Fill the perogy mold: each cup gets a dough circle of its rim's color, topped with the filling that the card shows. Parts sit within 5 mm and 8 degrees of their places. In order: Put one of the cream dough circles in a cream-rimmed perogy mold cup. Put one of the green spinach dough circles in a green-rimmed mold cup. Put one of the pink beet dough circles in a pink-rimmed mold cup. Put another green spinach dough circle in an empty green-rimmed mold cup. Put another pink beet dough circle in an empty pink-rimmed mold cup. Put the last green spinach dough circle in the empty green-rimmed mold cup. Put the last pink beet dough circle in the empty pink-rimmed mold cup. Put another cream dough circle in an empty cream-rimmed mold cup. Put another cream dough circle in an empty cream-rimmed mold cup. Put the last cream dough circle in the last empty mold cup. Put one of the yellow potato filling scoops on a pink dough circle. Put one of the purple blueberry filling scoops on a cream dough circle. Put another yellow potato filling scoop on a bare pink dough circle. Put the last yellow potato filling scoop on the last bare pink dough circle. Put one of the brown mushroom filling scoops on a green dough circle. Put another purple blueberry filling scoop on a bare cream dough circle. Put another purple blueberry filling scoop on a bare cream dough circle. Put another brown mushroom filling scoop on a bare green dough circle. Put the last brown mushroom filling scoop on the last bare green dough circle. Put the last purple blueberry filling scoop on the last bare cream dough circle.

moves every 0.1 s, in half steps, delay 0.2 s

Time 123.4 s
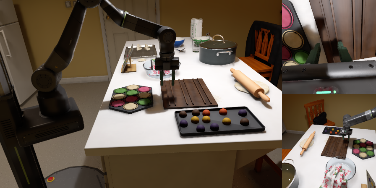C524 R525604497500600499599500484042e446498506

B475446499
B476448500
B478453500
B482462499
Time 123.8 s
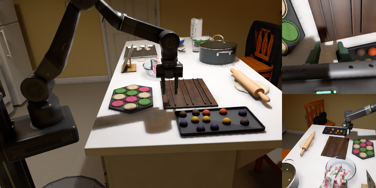C524 R526604474500600500599500484042e446498480

B487473499
B493486500
hold
hold
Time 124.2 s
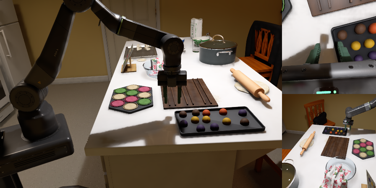C524 R525604457500600500599500484042e446498466

hold
hold
hold
hold
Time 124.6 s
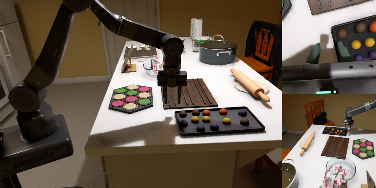C524 R525604457500600500599500484042e446498466

hold
R509498495500516500500
R522500486500532500500
R536504477500536500500
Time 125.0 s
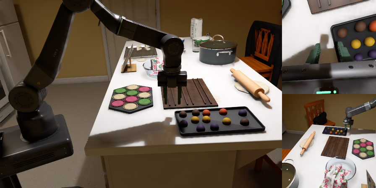C524 R526604456500600500598500479042e447499466

R546504474500536500500
R550508473500538500500
R549514471499538498500
R545518472499538498500
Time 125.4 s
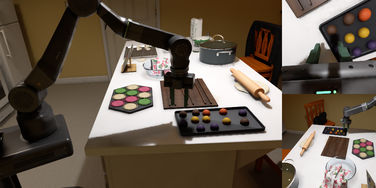C524 R535605452499600500590500456042e454505463

R537522479502536499500
R525522486502536499500
R512518492499534498500
R503510497499522498500
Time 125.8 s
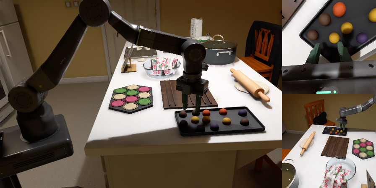C524 R544610446500600501574501433042e462513461

hold
hold
hold
hold
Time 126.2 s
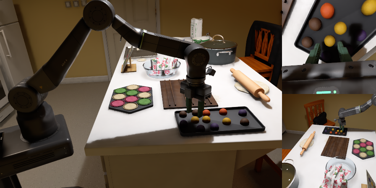C524 R545612446500600500564500423042e463514461

hold
R497498503
hold
R497498503
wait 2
R500514500
R502532499500500500497
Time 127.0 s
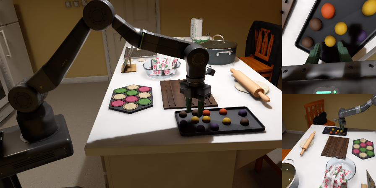C524 R545612446500600500564500423042e463513461

R499536498
R497526500
R497514500
R498506501500500500497
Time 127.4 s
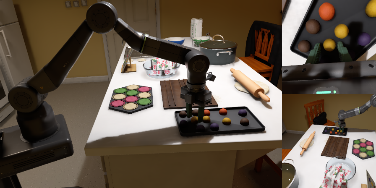C524 R546619446500600500564500423039e465516461

hold
R498498501500500500497
hold
R497498500500500500497
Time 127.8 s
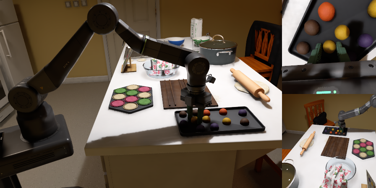C524 R546620446500600500564500423033e466517461

hold
hold
hold
R497478503
R494454505
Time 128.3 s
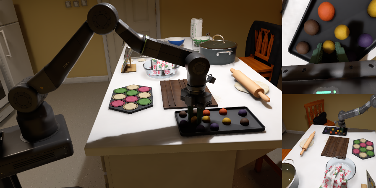C524 R546620445500600500564500423030e466517461

R484434524
R472430547
R459442569
R453458580
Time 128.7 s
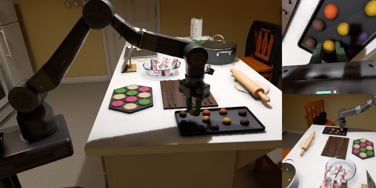C524 R543608451500600500564500423030e459510463

R448470587
R446478588
R446484588500500500500
R448488590
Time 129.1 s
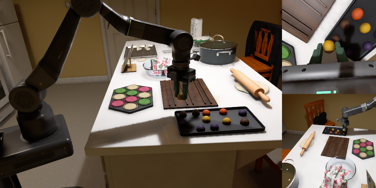C524 R532601469500600500564500423030e449501471

R448490590
R448494590
R448498590
R446500588
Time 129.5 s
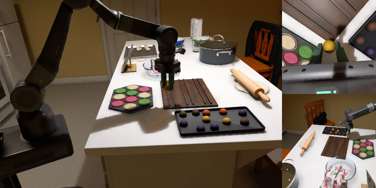C524 R521599488500600500564500423030e440496479

R446502588
R448506587
R449512588
R448516587
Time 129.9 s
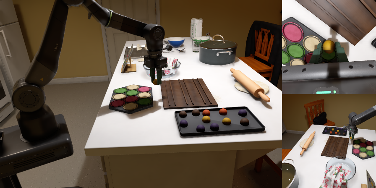C524 R509600508500600500564500423030e433493487

R451520581
R458526570
R469530550
R482528528
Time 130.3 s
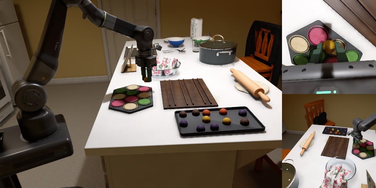C524 R499605525500600500564500423030e429494495

R492516512
hold
hold
hold
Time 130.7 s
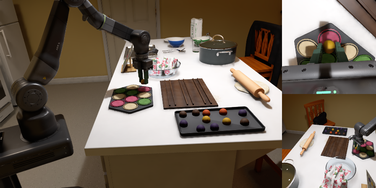C524 R497609530500600500564500423030e429495498

hold
hold
R499498496
hold
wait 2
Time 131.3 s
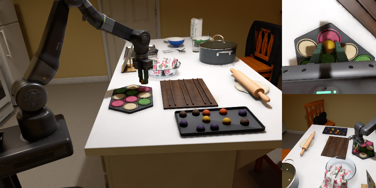C524 R497609529500600500564500423030e429495498

R499516498
R499532498
R500534500
R499526498499500498512
R499516498
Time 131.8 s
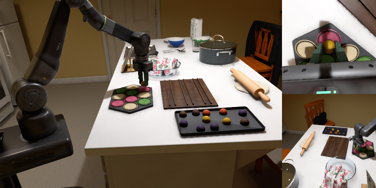C524 R497614529500600500564500423030e432497499

hold
hold
R499500498
hold
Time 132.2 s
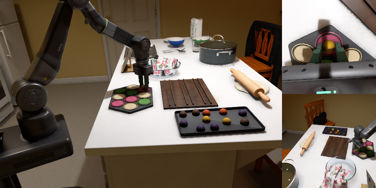C524 R497617529500600499564499423034e432498500

hold
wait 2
R499476498
R500456494500502500500
R510444468500508500500
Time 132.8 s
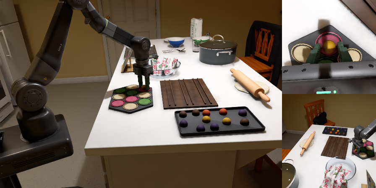C524 R497615529500600499564499423042e432497500

R523444441500516500500
R532456420503520500500
R534472410500520500500
R534482408500520500500
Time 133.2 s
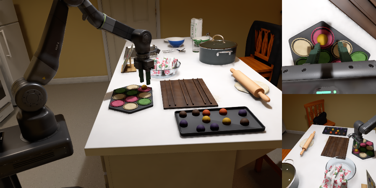C524 R500605521500600500558500418042e430493492

R534488408500522500500
R536492406500522500500
R536494406500520500500
R536496406499520498500
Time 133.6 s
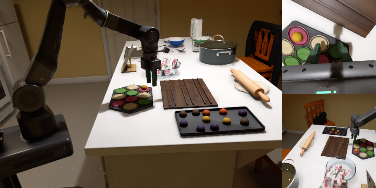C524 R510601498500600501542500409042e433492483

R536498406497520500500
R536500406498520501500
R536502406500520500500
R534506408499522498500
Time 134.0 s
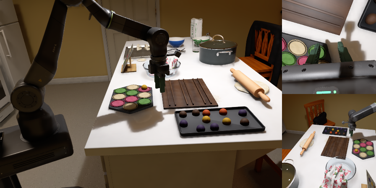C524 R517601480500600500530500405042e439494475

R534510408499522498500
R535514409500520500500
R535518409500518500500
R533524416499512498500
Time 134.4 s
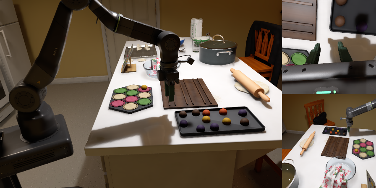C524 R525603460500600500514500401042e447499466

R527528427
R517530449
R509526471
R502516487
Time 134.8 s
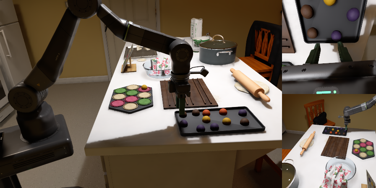C524 R533609442500600500507500400042e454505459

hold
hold
hold
hold
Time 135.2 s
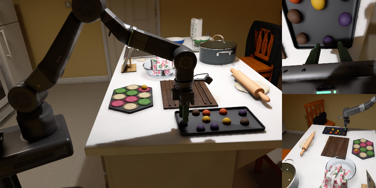C524 R533612440500600500507500400042e456506458

hold
R498496504
hold
R497498503
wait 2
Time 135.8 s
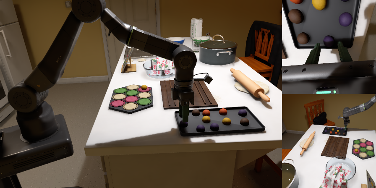C524 R534612440500600500507500400042e456506458

R496516501
R493532501500500500497
R493534501
R496526501
R498516501
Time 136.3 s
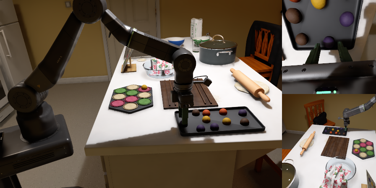C524 R533617440500600500507500400042e457508458

R498506501
R497500500500500500497
hold
R498498501500500500497
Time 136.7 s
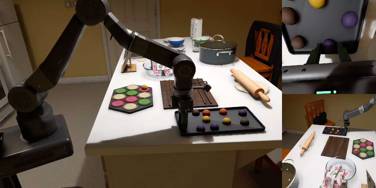C524 R533620440500600500507500400036e458509458

R497498503
R497498503500500500497
hold
hold
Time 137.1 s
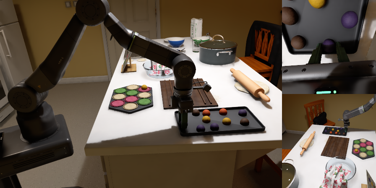C524 R533620440500600500507500400031e458509458

R497476500
R494452502
R479434521
R458432544
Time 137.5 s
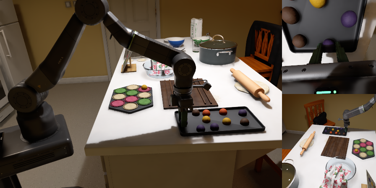C524 R532615440500600500507500400031e456507458

R443442559
R432458569
R429472574500500500500
R428480575
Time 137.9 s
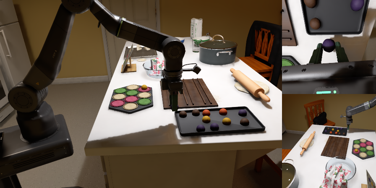C524 R521603452500600500507500400031e443496464

R428484575
R428488575
R426492577
R426494577
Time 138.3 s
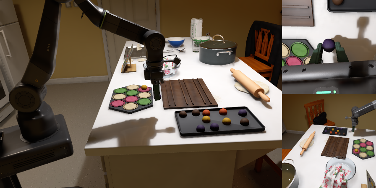C524 R504600470500600500507500400031e430488470

R425496575
R426500574
R428504575
R428506575
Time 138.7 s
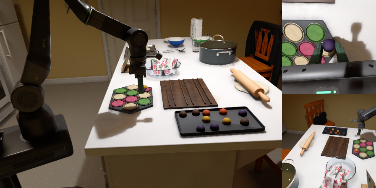C524 R488600487500600500507500400031e418483474

R428510575
R428516572
R432524569
R441528561
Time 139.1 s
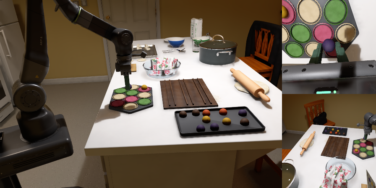C524 R474602501500600499507499400031e409481479

R458528544
R475526526
R488516510
hold
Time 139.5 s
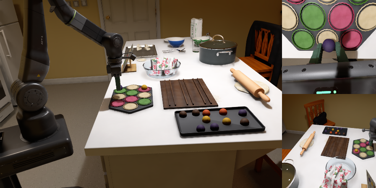C524 R464608511500600500507500400031e408482484

R499500498
hold
hold
hold
R500500497
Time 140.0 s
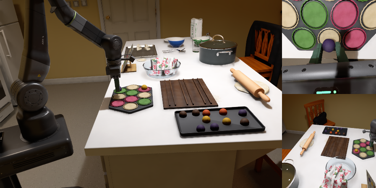C524 R464609512500600500507500400031e408482484

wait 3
R499516498
R496532498
R496534498
R497526500500500500511
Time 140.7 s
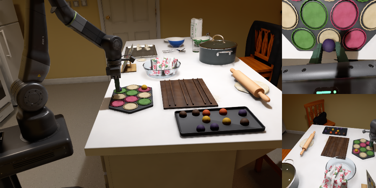C524 R464612511500600500507500400031e410483486

R500514500
R499506498
R499502498
hold
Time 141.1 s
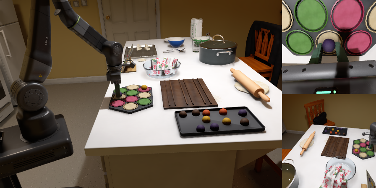C524 R464617511500600500507500400041e413485488

hold
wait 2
R499476498
R503454495
R527446477500502500500
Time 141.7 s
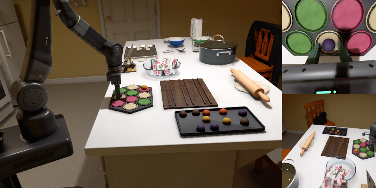C524 R464616511500600500507500400042e411484487

R556448458500504500500
R575460446500504500500
R583474440500506500500
R584484438499506498500
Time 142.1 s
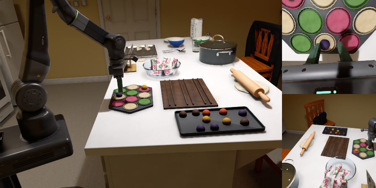C524 R474604504500600500505500400042e411482481

R583488437499504498500
R583490437500504500500
R586492437500506500500
R586496437499506498500
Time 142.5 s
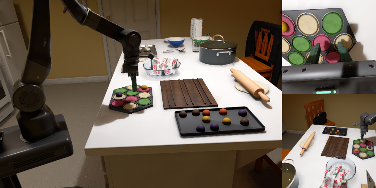C524 R493602490500600500501500400042e422486477

R583498437499506498500
R583498437
R584500438499504498500
R584504438499506498500
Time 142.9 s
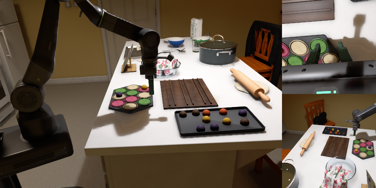C524 R510601478500600500497500400042e435492474

R583504437499506498500
R581506438502506499500
R583510440502504499500
R583514440499504498500
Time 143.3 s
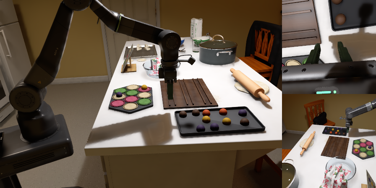C524 R529602465500600500493500400042e449501469

R581516441499506498500
R575522443
R568528450
R548530464
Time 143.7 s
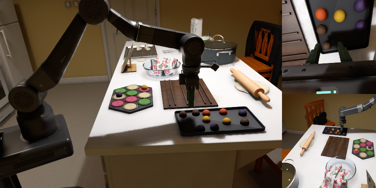C524 R549606450500600500490500401042e464515463

R527526479
R509512492
R502502499
hold
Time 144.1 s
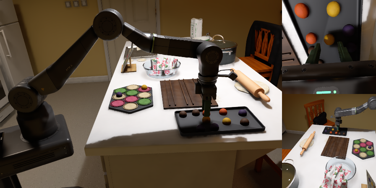C524 R557612445500600500490500401042e470524461

hold
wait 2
R495496504
hold
hold
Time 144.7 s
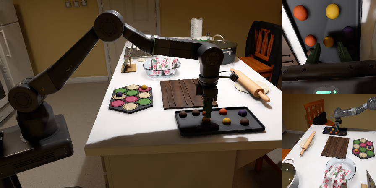C524 R557612445500600500490500401042e470523461

hold
R497516503
R496532501500500500497
R497536500
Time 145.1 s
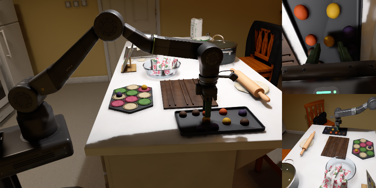C524 R557613445500600500490500401042e470524461

R498526501
R498516501
R498506501500500500497
R497500500
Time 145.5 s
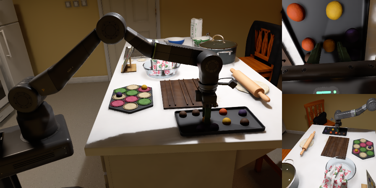C524 R557620445500600500490500401036e472526461

R496498501500500500497
hold
R498498501500500500497
hold
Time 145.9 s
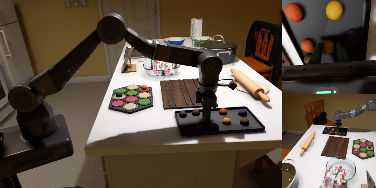C524 R557620445500600500490500401033e472526461

hold
hold
R497474500
R493450504
R469432516
